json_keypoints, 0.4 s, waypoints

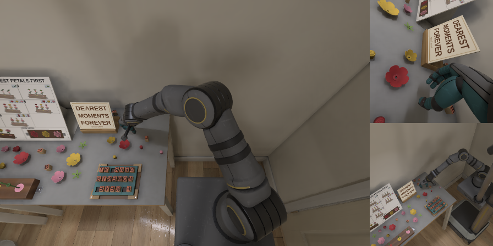R 402 413 61, 0 -11 -99, 56 82 -9, 31, tips 13 18 104, 20 61 105, 5 61 106. Base. Head 1 57. Camera 9 161 737, 54 1 -84, 1 -100 0
{"arm": {"points": [402.0, 426.7, 179.7, 387.7, 392.2, 62.9, 416.2, 433.6, 58.1], "thumb": [12.8, 18.0, 104.3], "index": [19.9, 61.0, 105.0], "middle": [4.8, 61.3, 105.8]}, "base": [0.0, 0.0, 0.000], "head": [0.014, 0.999]}

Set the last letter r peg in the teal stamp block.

{"arm": {"points": [481.8, 419.6, 171.8, 481.0, 392.3, 52.2, 485.5, 442.8, 51.4], "thumb": [13.0, 18.0, 104.3], "index": [19.9, 61.1, 104.9], "middle": [4.8, 61.3, 105.7]}, "base": [0.1, -0.1, 0.000]}
